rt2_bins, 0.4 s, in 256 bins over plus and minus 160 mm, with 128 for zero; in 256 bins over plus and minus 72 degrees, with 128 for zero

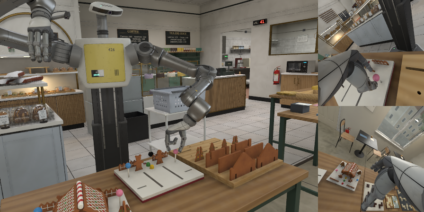R 603 -200 1323, 0 0 -100, 100 0 0, 104, tips 9 -10 133, 25 112 135, 7 113 135, -11 113 131. L 491 285 891, -2 -6 -100, 40 91 -6, 20, tips 14 -25 134, 17 -76 136, 7 -47 80, -11 -43 71. Base. Camera 1492 -14 1298, -96 22 -19, 23 97 -4

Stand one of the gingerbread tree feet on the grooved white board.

0 128 128 128 128 128 128 0 128 128 128 128 128 128 128 128 128 128 128 128 132 152 163 128 128 137 227 129 123 128 128 132 127 128 128 128 128 128 128 128 128 128
